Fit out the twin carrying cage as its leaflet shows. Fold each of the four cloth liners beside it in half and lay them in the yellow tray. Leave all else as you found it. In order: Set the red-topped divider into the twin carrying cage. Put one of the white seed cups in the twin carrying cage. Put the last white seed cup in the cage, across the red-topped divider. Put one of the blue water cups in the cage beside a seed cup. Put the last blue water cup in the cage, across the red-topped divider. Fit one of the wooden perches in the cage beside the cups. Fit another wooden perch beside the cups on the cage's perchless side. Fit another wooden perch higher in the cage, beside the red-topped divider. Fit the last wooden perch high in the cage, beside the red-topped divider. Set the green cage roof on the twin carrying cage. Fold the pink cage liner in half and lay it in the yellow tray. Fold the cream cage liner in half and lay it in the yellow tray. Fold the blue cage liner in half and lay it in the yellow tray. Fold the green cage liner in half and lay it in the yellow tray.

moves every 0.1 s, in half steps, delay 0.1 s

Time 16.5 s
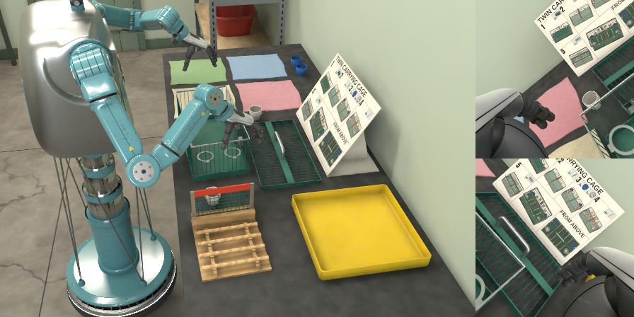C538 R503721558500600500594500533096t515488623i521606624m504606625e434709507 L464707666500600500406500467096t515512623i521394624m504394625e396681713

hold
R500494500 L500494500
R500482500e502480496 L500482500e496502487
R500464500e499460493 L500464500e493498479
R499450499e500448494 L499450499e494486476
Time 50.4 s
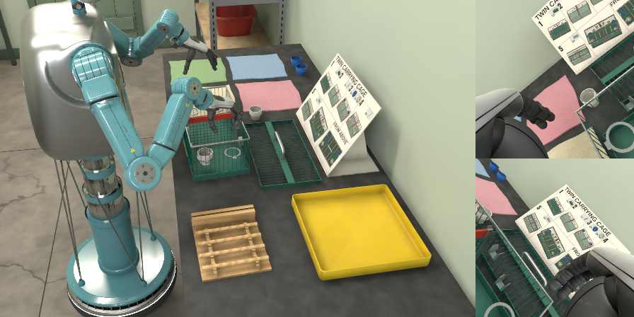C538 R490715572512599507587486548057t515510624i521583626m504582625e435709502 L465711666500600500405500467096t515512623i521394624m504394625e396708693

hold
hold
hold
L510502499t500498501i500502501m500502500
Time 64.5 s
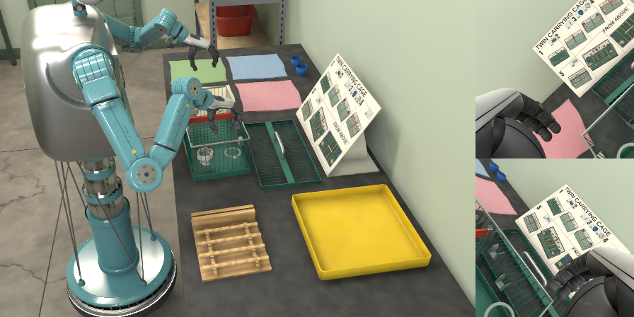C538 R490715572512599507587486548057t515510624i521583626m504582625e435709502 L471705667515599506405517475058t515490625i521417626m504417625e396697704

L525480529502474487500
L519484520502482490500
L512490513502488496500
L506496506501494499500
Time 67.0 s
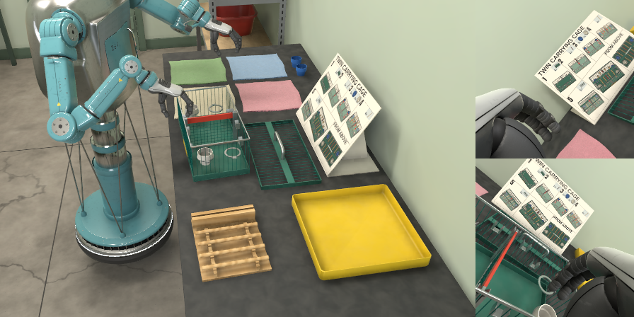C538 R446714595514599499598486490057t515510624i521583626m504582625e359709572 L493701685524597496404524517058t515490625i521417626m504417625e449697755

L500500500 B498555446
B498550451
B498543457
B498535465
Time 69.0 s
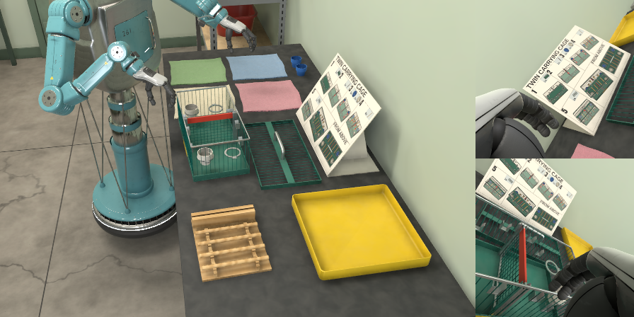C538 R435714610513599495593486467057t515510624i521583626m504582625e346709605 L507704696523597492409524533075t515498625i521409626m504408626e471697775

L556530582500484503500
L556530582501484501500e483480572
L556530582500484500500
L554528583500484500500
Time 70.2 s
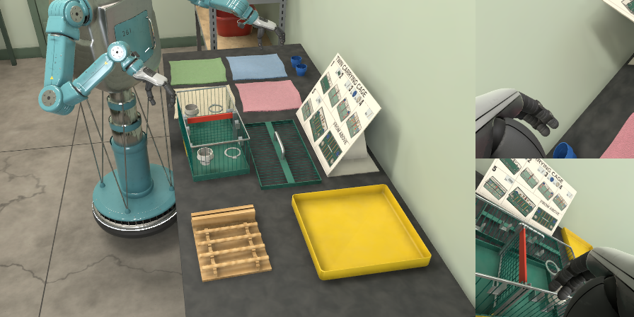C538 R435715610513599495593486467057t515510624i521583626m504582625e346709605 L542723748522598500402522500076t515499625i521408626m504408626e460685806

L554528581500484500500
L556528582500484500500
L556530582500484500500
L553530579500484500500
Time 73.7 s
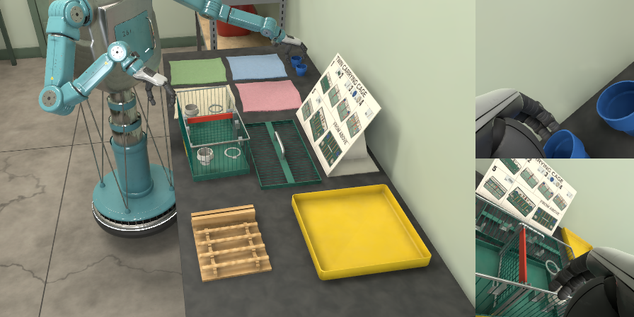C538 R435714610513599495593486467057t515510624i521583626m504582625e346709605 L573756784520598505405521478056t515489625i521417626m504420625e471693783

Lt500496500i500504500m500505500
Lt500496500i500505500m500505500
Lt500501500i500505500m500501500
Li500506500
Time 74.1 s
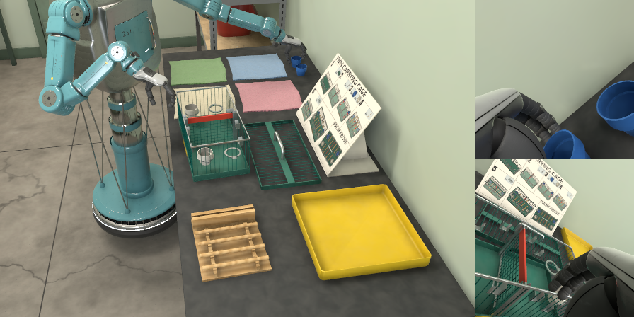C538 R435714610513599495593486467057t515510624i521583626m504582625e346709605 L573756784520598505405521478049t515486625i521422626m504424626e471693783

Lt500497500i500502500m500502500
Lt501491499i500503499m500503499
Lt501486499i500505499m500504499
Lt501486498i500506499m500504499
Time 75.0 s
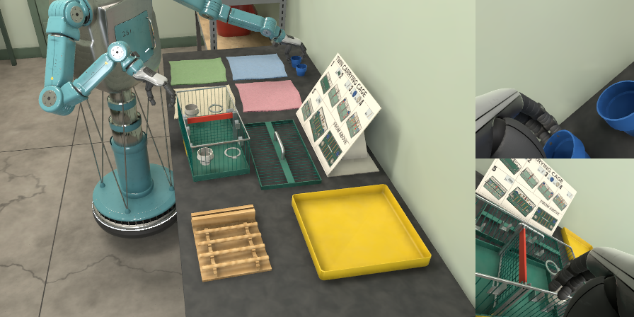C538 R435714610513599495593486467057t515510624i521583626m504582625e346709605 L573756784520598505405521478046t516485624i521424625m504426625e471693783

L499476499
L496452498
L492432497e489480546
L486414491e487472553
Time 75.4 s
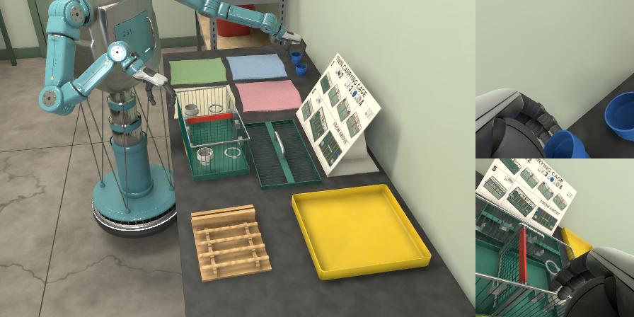C538 R435714610513599495593486467057t515510624i521583626m504582625e346709605 L572749783520598505405521478046t516486624i521424625m504426625e469692787

L479408481e486472552
L467416462499502501500
L455430444499504501500
L444450429500504500500
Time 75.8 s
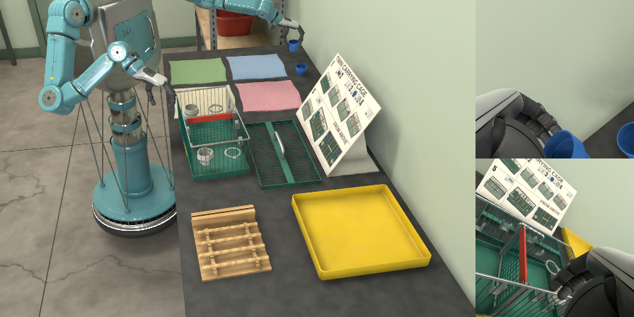C538 R435714610513599495593486467057t515510624i521583626m504582625e346709605 L565730776520598504404521479046t516486624i521424625m504426625e465686799

L440468422500506500500
L437482416
L437486416499506501500
L437488416500506503500e499512490
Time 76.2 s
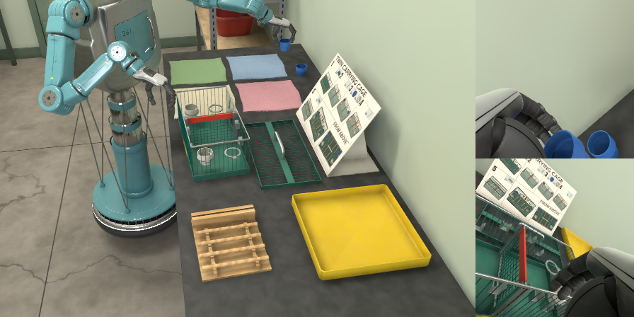C538 R435714610513599495593486467057t515510624i521583626m504582625e346709605 L553725759521598504404521483046t516486624i521424625m504426625e463688801

L439486415501506501500t499487499m501505499e503514483
L439486415500506500500e506518475
L437486416
L437486416499504501500
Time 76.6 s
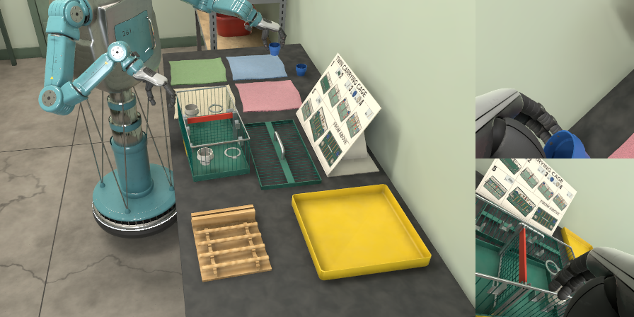C538 R435714610513599495593486467057t515510624i521583626m504582625e346709605 L539722741521598503403521486046t514486625i521425625m504426626e464692796

L436486415499506501500
L437486416500506500500
L437486416501506501500
L437486416501506501500t501486498e513520438
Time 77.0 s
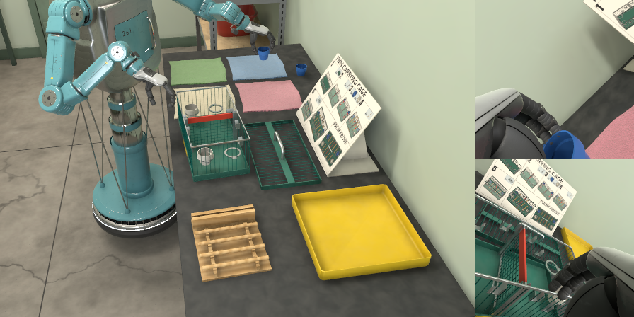C538 R435714610513599495593486467057t515510624i521583626m504582625e346709605 L526719724521598502403521490046t514486625i521425625m505426626e465698786

L437486416500506500500e512518434
L437486416500504500500e509518428
L437486416499504501500e508518421
L437486416499506501500
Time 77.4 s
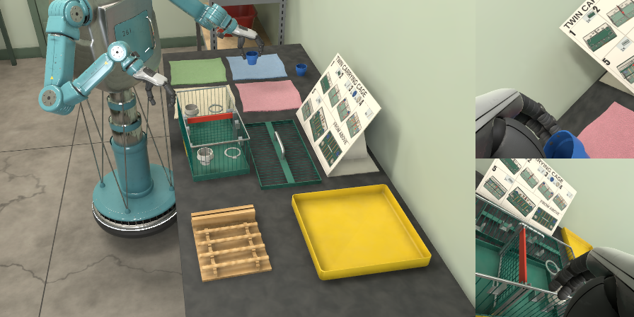C538 R435714610513599495593486467057t515510624i521583626m504582625e346709605 L513716706521598501402521493045t515485625i521425625m505425626e468701771

L437488416500506500500
L439488412500506500500t502487498e466536394
L439490412e423560375
L439494415501504501500e408554377
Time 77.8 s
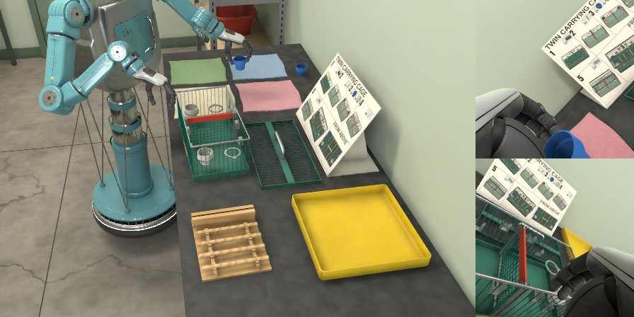C538 R435714610513599495593486467057t515510624i521583626m504582625e346709605 L500713687521598500402521497046t515486625i521425625m505426626e460709749

L440496416501504501500e422528395
L441496412500504500500e443506411
L443498411499504499500e455494421
L443500411499504499500e465486428
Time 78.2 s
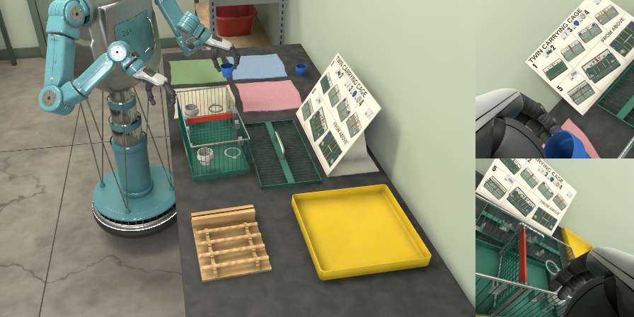C538 R435714610513599495593486467057t515510624i521583626m504582625e346709605 L489712672520598500402520499046t516486624i521425625m505426626e449712733

L447504415500504500500e475480439
L459522434e492482466
L474542458e507490493
L488544481e513498507
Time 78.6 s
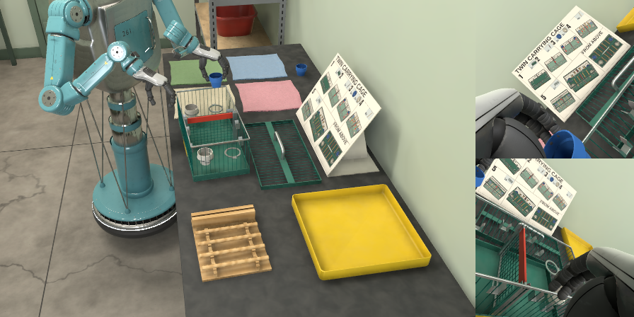C538 R435714610513599495593486467057t515510624i521583626m504582625e346709605 L479717655521598500402521501046t516486624i521425625m505426626e445708721

L497532494e511502512
L500516500
hold
hold
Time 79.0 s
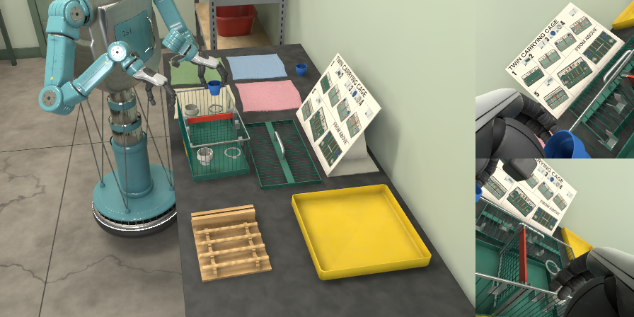C538 R435714610513599495593486467057t515510624i521583626m504582625e346709605 L479721655521598500402521501046t516486624i521425625m505426626e446709722

hold
L500510500
L500520500e508502512
L499536501e515502516
L501546501e516502520
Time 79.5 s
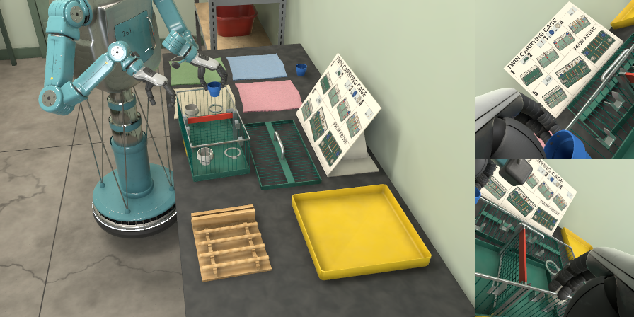C538 R435714610513599495593486467057t515510624i521583626m504582625e346709605 L478723654521598500402521501046t516486624i521425625m505426626e446709723

L500554503e514504520
L500554503499502501500e512502519
L500546500e507504516
L500536500e505500509
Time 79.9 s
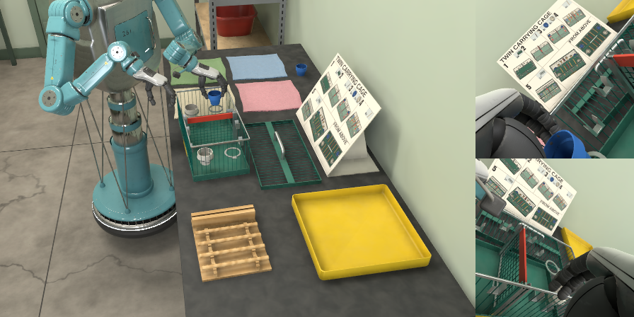C538 R435714610513599495593486467057t515510624i521583626m504582625e346709605 L479735655520598500402520502045t516486624i521425625m505426626e450710727

L500532500500500500500e503500506
L501528501e500504506
L503526503
L501522501
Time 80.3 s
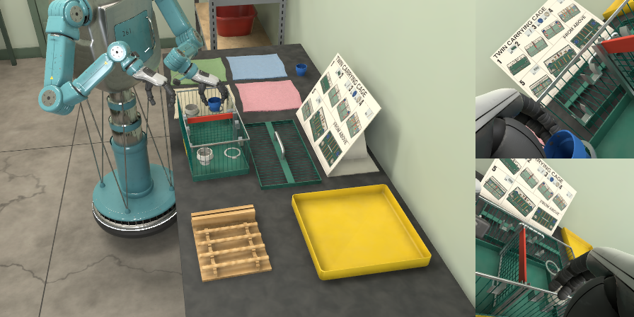C538 R434715610513599495593486467057t515510624i521583626m504582625e346709605 L478741655521598499402521502045t516485624i521424626m505426626e450710728

hold
hold
hold
hold
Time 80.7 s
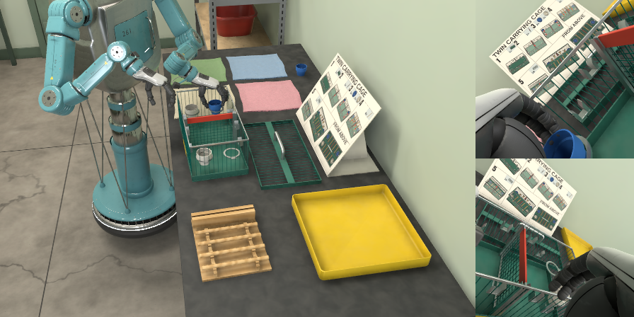C538 R434714610513599495593486467057t515510624i521583626m504582625e346709605 L478742655522597499403522502045t516485624i521424626m505425626e449710728

hold
hold
hold
hold
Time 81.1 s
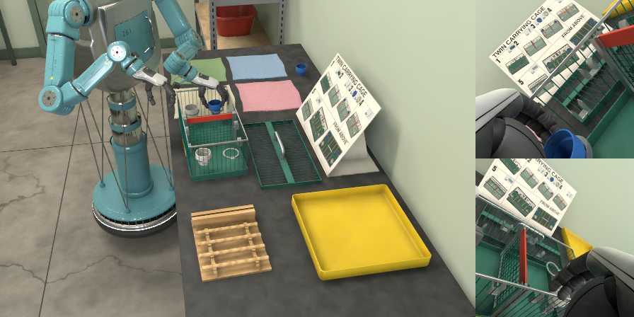C538 R434714610513599495593486467057t515510624i521583626m504582625e346709605 L478742655522597499403522502045t516485624i521424626m505425626e449710728

hold
hold
hold
hold
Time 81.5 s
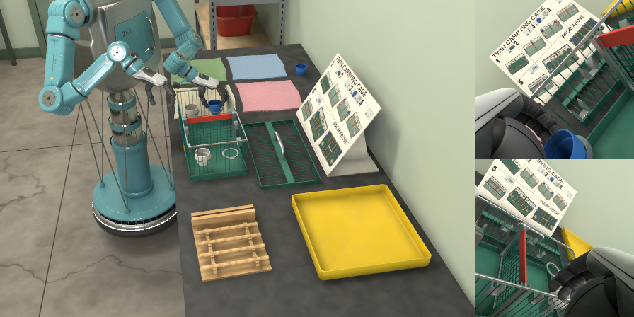C538 R434714610513599495593486467057t515510624i521583626m504582625e346709605 L478742655522597499403522503045t516485624i521424626m505425626e449710728

hold
Lt498511499i500501500m500501500
Li500501500
Lt499511500
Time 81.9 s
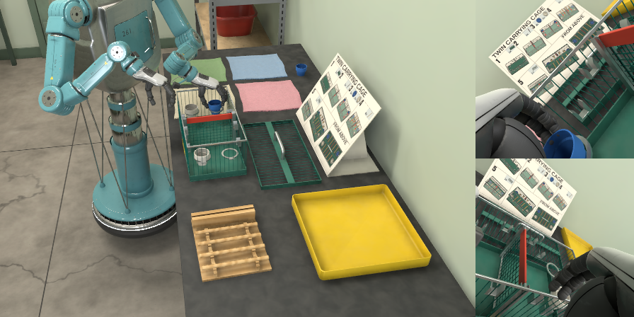C538 R434714610513599495593486467057t515510624i521583626m504582625e346709605 L478742655522597499403522503047t516486624i521423626m505425626e449710728

Lt499509500m500501500
Lt500505500
hold
hold
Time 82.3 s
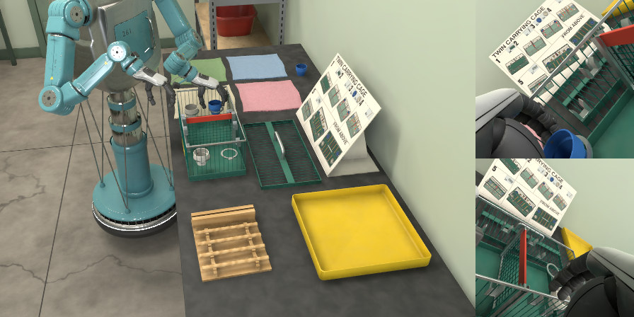C538 R434714610513599495593486467057t515510624i521583626m504582625e346709605 L478742655522598499403522503060t514499624i522423626m506424627e449710728

hold
Li500501500
Lm499501499
L503504503
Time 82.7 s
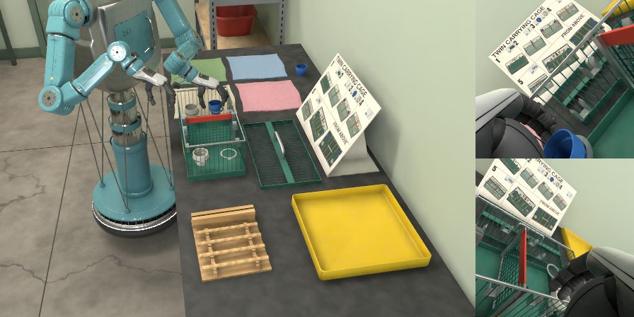C538 R434714610513599495593486467057t515510624i521583626m504582625e346709605 L478743655522598499402522503061t514499624i522422626m506424627e449710728

Li500502500
Lm500501500
hold
hold
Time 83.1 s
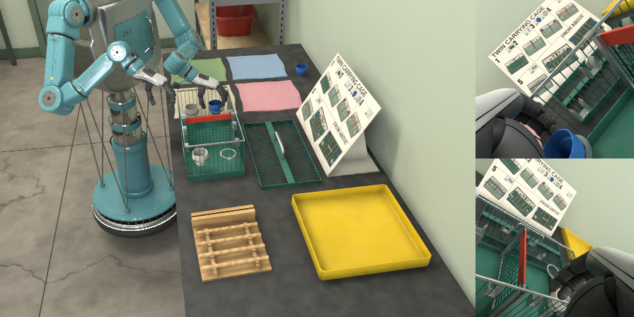C538 R434714610513599495593486467057t515510624i521583626m504582625e346709605 L478743655522598499402522503061t514499624i522422626m506423627e449710728

hold
Li500502500
hold
hold
hold
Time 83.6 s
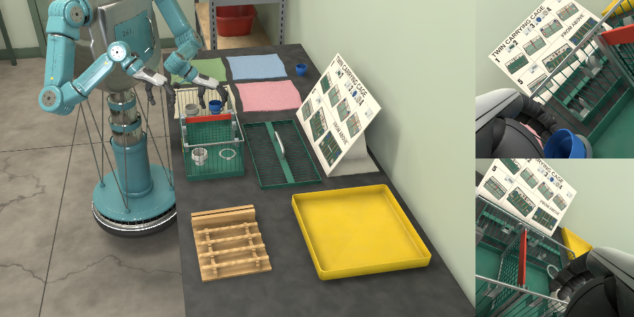C538 R434714610513599495593486467057t515510624i521583626m504582625e346709605 L478743655522598499402522502061t514499624i522422626m506423627e449711728

hold
Lm500501500
hold
hold
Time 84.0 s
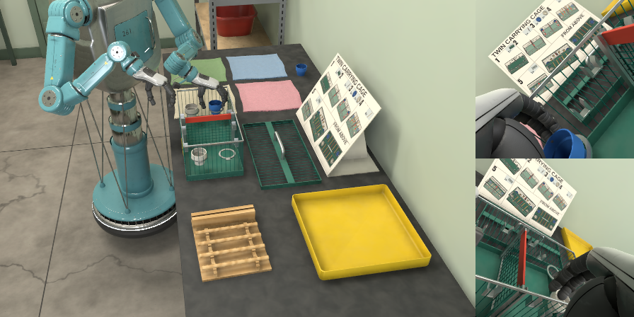C538 R434714610513599495593486467057t515510624i521583626m504582625e346709605 L478743655522598499402522502062t514499624i522422626m506423627e449711728

L501504501500496500500
L500504500500494497500
L501502499500494494500
L500500497499494493500i500501500e504492490
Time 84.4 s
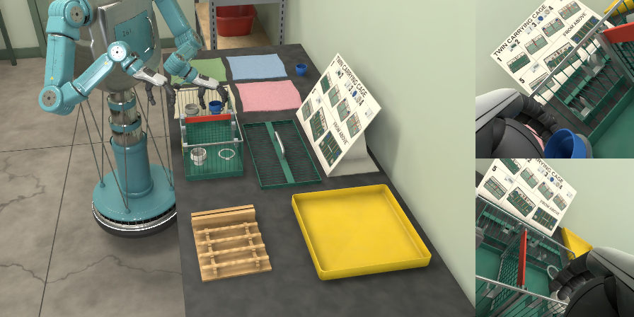C538 R435714610513599495593486467057t515510624i521583626m504582625e346709605 L479743655524597500403524500061t514499624i522422626m506424627e448711727

L499500496499494493500i500499500
L499500496499494493500i500499500m500499500e506488489
L497500497500494492500t500499500
L500500497500494492500e505490487
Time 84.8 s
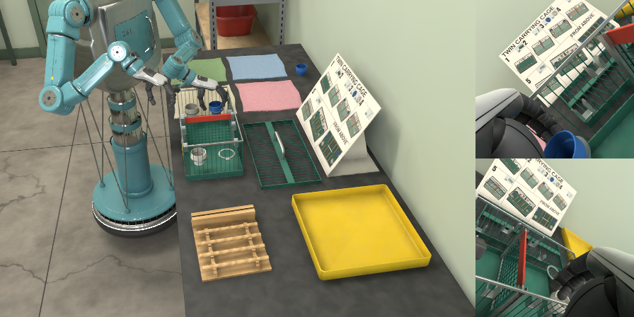C538 R435714610513599495593486467057t515510624i521583626m504582625e346709605 L479743654528596501404528496061t514499624i522422626m506424627e449709726

L500502497502494493500
L500502497500494494500m500501500e506490489
L499500499
hold
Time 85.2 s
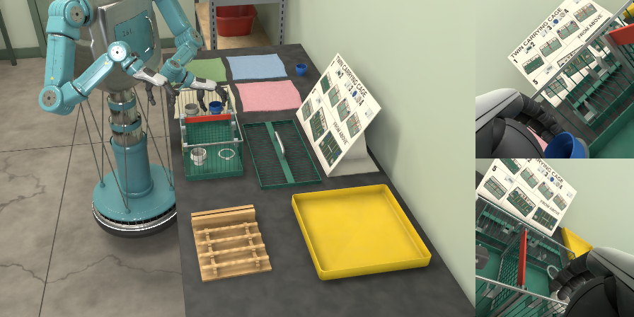C538 R435714610513599495593486467057t515510624i521583626m504582625e346709605 L479744654534594502406534492060t514498624i522422626m506423627e450707723

hold
hold
L500494500
L500484500e511488497
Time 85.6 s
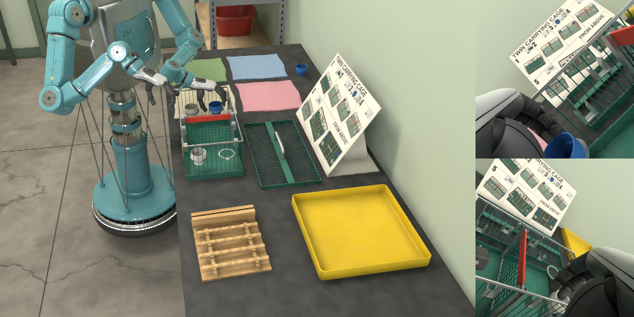C538 R435714610513599495593486467057t515510624i521583626m504582625e346709605 L479743654534594502406534492060t514498624i522422626m506423627e450707723

L499472499e521478493
L496464498e526474492
L493454498501502501500t500499500e519482493
L493444498501504501500e497502497
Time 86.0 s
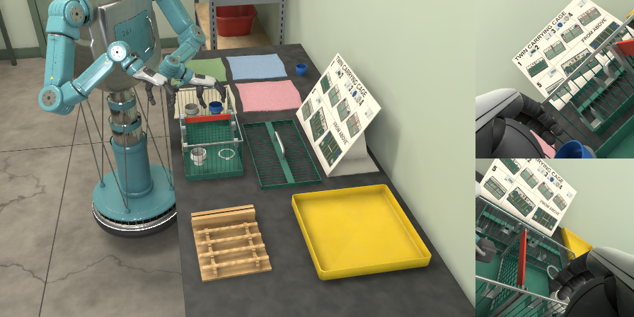C538 R435714610513599495593486467057t515510624i521583626m504582625e346709605 L478737654534594502406534492060t514498624i522422626m506424627e455702722

L499430501501512507500t500498501e484518507
L507420510501518510500e484522515
L525426532500518511500e498520530
L540440551500514511500e507518540
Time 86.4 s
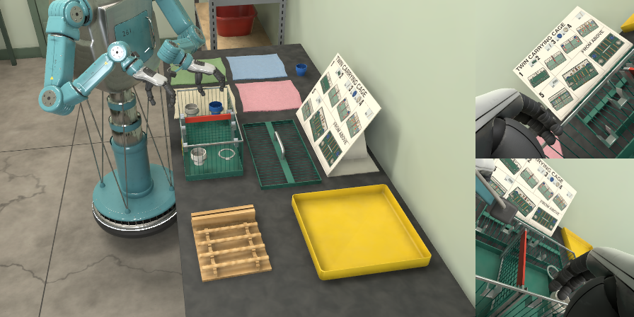C538 R435714610513599495593486467057t515510624i521583626m504582625e346709605 L478722655529596500404529501058t514496625i522422626m506424627e453706725

L545456556501510510500e513514540
L538466549503506509500e511508531
L525480535503504506500e507504521
L516488520e504502513
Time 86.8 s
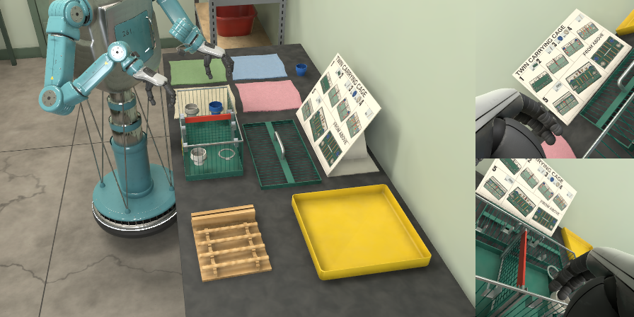C538 R435714610513599495593486467057t515510624i521583626m504582625e346709605 L486713665521598498403521508058t514496625i522422626m506424627e455708732

L508494509500502500500e503502506
L503498503
hold
hold
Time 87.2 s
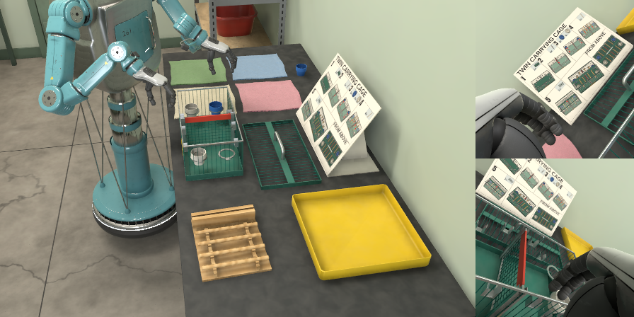C538 R435714610513599495593486467057t515510624i521583626m504582625e346709605 L488712667521598498403521509058t514496625i522422626m506424627e455709733

L506500506t501496499i499493499m498491498
L515502516500498500500t501502499i499487499m498485498
L529504533500496500500t501503500
L543504548501496501500i500493500
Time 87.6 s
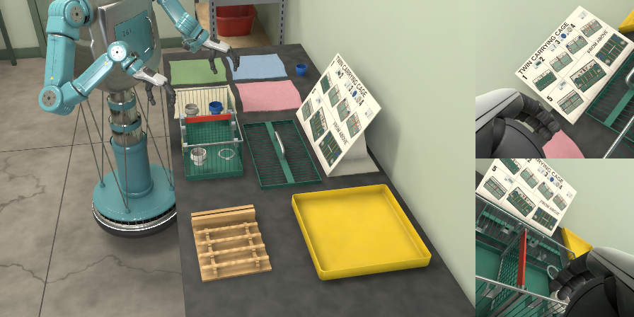C538 R435714610513599495593486467057t515510624i521583626m504582625e346709605 L491713671521598498403521508070t515496624i521411625m504411625e456709736

L555506561500494500500
L563506570500494500500m500499500
L566506575500494500500e521498568
L567506577500492500500
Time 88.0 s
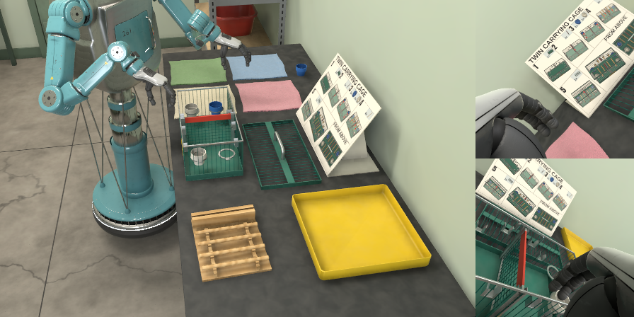C538 R435714610513599495593486467057t515510624i521583626m504582625e346709605 L501714683520598499402520505074t515498625i521409625m504409625e458710744

L569506575500492500500
L569506575500494500500
L569506575500494500500
L567506577501492499500
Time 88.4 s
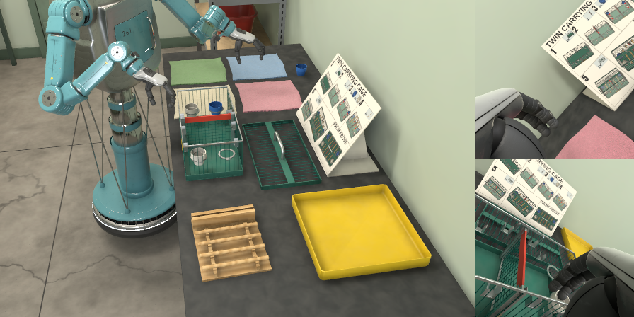C538 R435714610513599495593486467057t515510624i521583626m504582625e346709605 L517715701520598500402520499074t515498625i521409625m504409625e462708761

L567508577501492499500e510486557
L567506577500492500500e510482557
L567506577500494500500
L567506574499494499500
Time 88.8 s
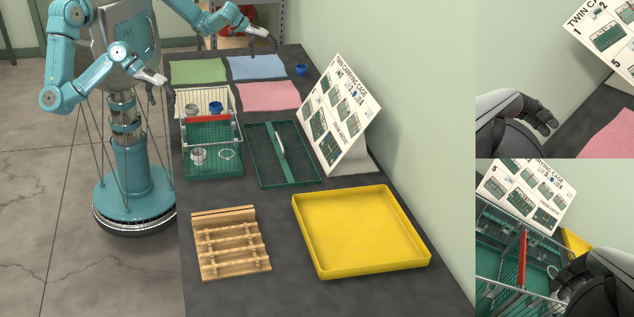C538 R435714610513599495593486467057t515510624i521583626m504582625e346709605 L530716715520598502402520494074t515498625i521409625m504409625e463706770

L567506574499494499500
L569506575500492500500
L569510575501492499500
L567514574501492499500
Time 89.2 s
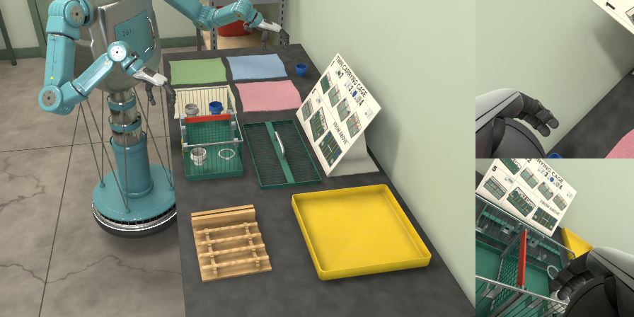C538 R435714610513599495593486467057t515510624i521583626m504582625e346709605 L546718733520598503403520489074t515498625i521409625m504409625e465702779

L566522572501494499500
L565530568499494499500
L563542564499492499500
L562554557500492500500e511488497
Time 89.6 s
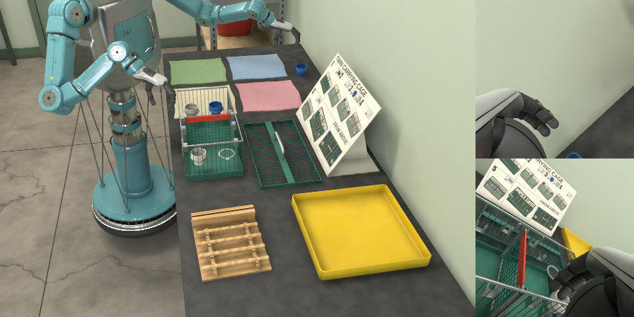C538 R435714610513599495593486467057t515510624i521583626m504582625e346709605 L559724748520598503403520484074t515498625i521409625m504409625e466699782

L558564550501494499500
L554570545501494499500
L546566537500494500500
L539556529
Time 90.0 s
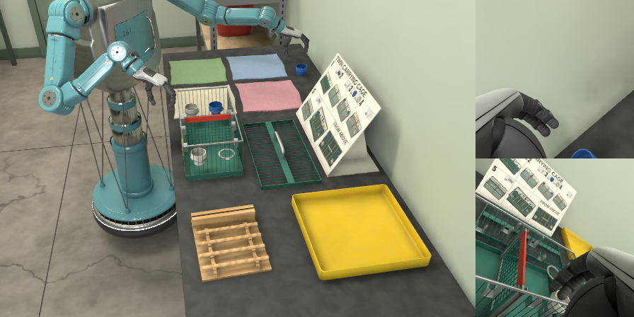C538 R435714610513599495593486467057t515510624i521583626m504582625e346709605 L571738758519598504404520479074t515498625i521409625m504409625e470697778

L526540519500498497500
L515526510
L507512504
hold
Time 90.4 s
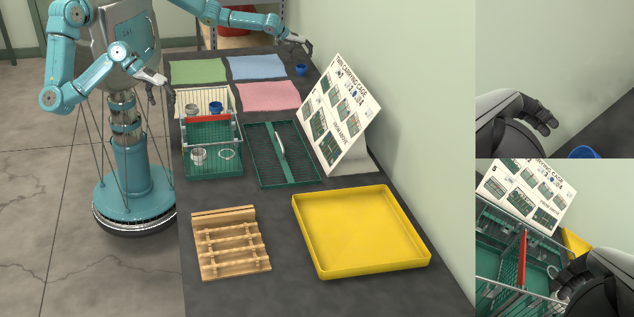C538 R435714610513599495593486467057t515510624i521583626m504582625e346709605 L575744761520598505405521479074t515498625i521409625m504409625e472696774

hold
L500506500
L503514500500498500500
L507528502
L508538503
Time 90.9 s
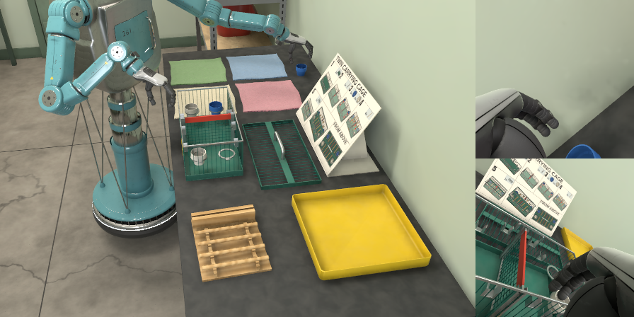C538 R435714610513599495593486467057t515510624i521583626m504582625e346709605 L575746761520598505405521478074t515498625i521409625m504409625e472695772

L507542504
L504542502
L503532500
L500522500
